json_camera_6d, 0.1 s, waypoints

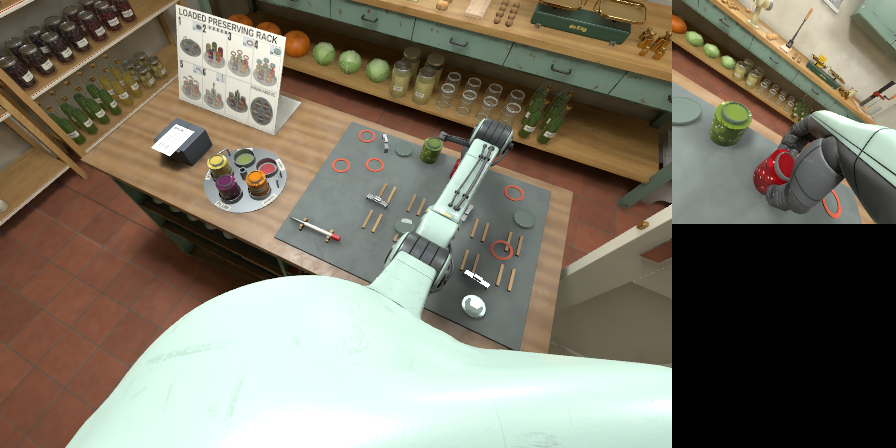R 388 -173 940, 0 50 87, 54 -73 42, 51, tips 20 21 149, 31 90 150, 8 90 149, -13 49 72. Head -17 60. Camera 796, 0 -50 -87
{"arm": {"position": [0.388, -0.173, 0.940], "rotation": [-0.842, -0.469, 0.268, 0.540, -0.730, 0.418], "gripper": 0.051, "thumb": [0.020, 0.021, 0.149], "index": [0.031, 0.090, 0.150], "middle": [0.008, 0.090, 0.149], "ring": [-0.013, 0.049, 0.072]}, "head": [-0.289, 1.050]}

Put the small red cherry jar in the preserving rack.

{"arm": {"position": [0.379, -0.181, 0.925], "rotation": [-0.843, -0.466, 0.267, 0.537, -0.734, 0.415], "gripper": 0.037, "thumb": [0.021, 0.036, 0.146], "index": [0.030, 0.083, 0.149], "middle": [0.008, 0.083, 0.147], "ring": [-0.013, 0.050, 0.069]}, "head": [-0.281, 1.050]}
